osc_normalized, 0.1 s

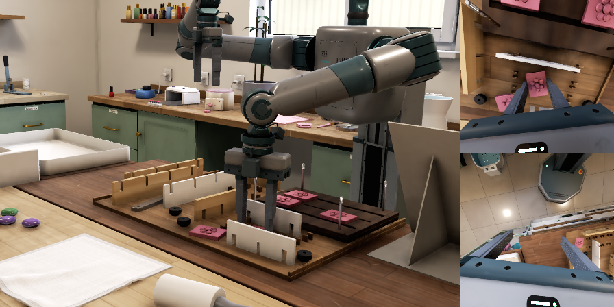R 468 -232 274, 0 0 -100, 0 100 0, 128. L 676 463 23, 0 0 -100, -62 78 0, 49. Base. Camera 1249 1432 425, -46 -87 -21, -89 46 3

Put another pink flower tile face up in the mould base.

[0.000, 0.000, 0.000, 0.000, 0.000, 0.000, -1.00, 0.000, 0.000, 0.012, 0.000, 0.000, 0.000, 0.39, 0.000, 0.000, 0.000]
